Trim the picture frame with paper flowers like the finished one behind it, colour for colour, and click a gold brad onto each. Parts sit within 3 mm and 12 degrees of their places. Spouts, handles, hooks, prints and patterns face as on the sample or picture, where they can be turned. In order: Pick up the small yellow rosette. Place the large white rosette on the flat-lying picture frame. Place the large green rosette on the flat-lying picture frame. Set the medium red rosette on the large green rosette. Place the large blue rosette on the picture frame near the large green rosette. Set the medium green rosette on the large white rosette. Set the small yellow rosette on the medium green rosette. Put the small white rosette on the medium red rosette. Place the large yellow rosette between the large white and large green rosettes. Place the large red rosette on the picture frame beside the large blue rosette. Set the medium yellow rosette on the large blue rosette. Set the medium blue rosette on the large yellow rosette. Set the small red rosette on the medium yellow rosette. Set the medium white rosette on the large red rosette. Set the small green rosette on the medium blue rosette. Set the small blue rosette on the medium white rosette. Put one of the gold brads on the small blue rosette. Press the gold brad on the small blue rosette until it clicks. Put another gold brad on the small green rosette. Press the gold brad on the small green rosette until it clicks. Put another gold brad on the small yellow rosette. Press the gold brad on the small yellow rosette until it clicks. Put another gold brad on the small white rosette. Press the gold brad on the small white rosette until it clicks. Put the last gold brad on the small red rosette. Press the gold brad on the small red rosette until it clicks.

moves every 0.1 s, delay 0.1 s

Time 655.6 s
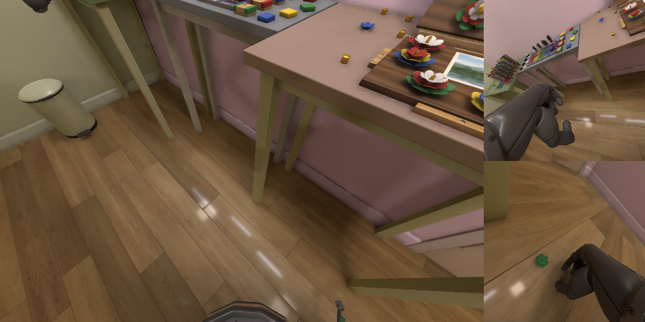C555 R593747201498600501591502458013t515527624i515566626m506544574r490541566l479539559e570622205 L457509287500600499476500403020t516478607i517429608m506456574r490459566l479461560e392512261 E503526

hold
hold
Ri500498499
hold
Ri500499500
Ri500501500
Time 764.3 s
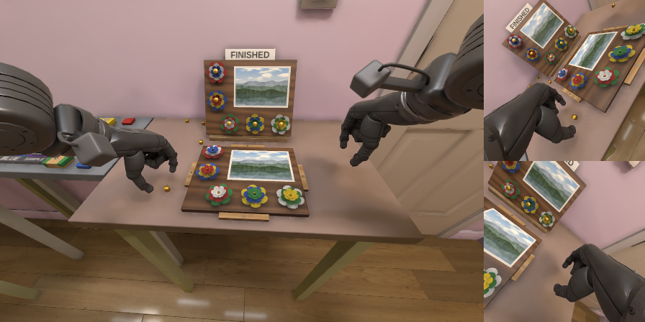C543 R555554319500600500502500600023t515521625i515573626m507544574r490540566l478539559e621529258 L456564313500600500451500413035t515488625i516417626m506457582r490460566l478461560e376543263 E503526

Lt500521498i506483499m501443537
Li505489498m502456516
Lm501473502
Lm500488499
hold
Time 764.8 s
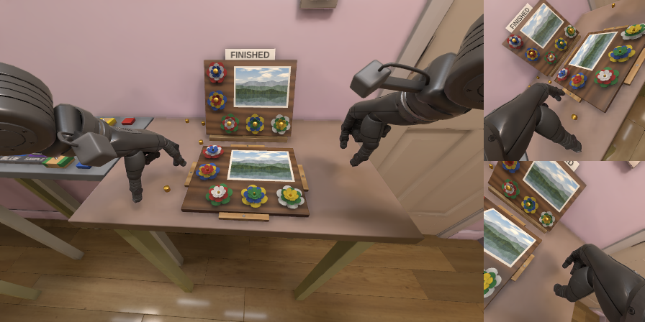C543 R555554319500600500502500600023t515521625i515573626m507544574r490540566l478539559e621529258 L456564313500600500451500413096t515512623i524395624m506398626r490460566l478461560e376543263 E503526

hold
hold
L500499499500499500500t500490501i500506501m500506500
L500499499500498500500t500485501i500511501m500511500
L501500499500498500500t500485501i500512501m500512500
L501500499500498500500t500488500i500511500m500512500
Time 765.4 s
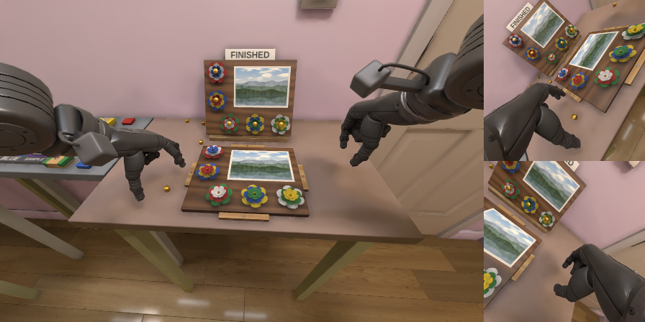C543 R555554319500600500502500600023t515521625i515573626m507544574r490540566l478539559e621529258 L456564313500600500452500412088t515503624i524401626m506399625r490460566l478461560e376543264 E503526

L500500499500498500500t500487500i500511500m500512500
L500500499500498500500t500487500i500510500m500512500
L500500499500498500500t500487500i500511500m500512500
L500501499500498500500t500490500i500511500m500512500
L500501499500498500500t500491500i500512500m500512500
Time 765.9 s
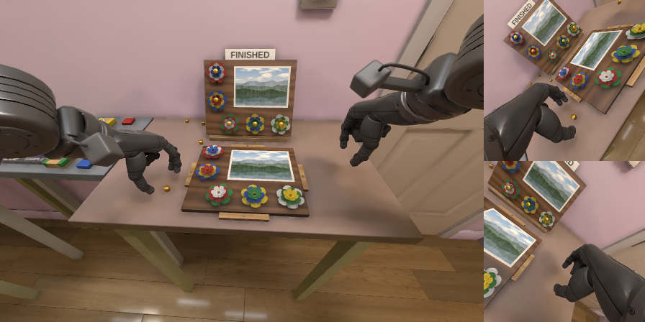C543 R555554319500600500502500600023t515521625i515573626m507544574r490540566l478539559e621529258 L456564313500600500456500410046t515481625i524420626m506421626r490460566l478461560e376543264 E503526

L500501499500498500500t500491500i500513500m500512500
L500500499501497500500t501500500i500502500m500501500
L500500499t501494499i499504499m500504499r500500499l500500499
L500500499500498500500t500497500i500504500m500505500r499500500l501500500
L500501499500498500500t500498499i500504499m500503499r499500500
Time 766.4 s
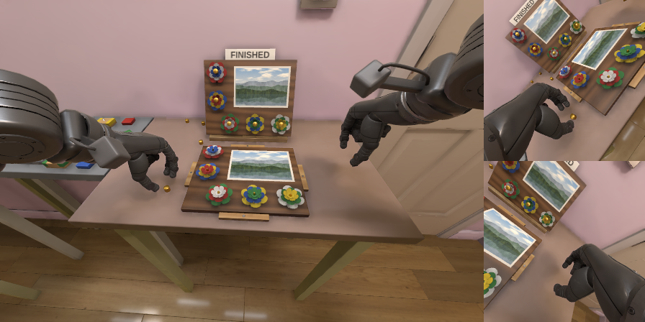C543 R555554319500600500502500600023t515521625i515573626m507544574r490540566l478539559e621529258 L456565313500600500459500409025t515472624i523432625m506432625r490460566l478461559e376544264 E503526

L501501499500498500500t500494499i500505499m500503499r500500498l500500499
L501501498500498500500t499500500i500501500m500501500r501500500l500500501
L500501498500498500500t500496500i500502500m500503500r501500500l500500499
L500501499500498500500t501494498i500503499m500504499r500499498l501500498e500497500
L500501499500498500500t500501500i500500501m501500500r500500501l501500500
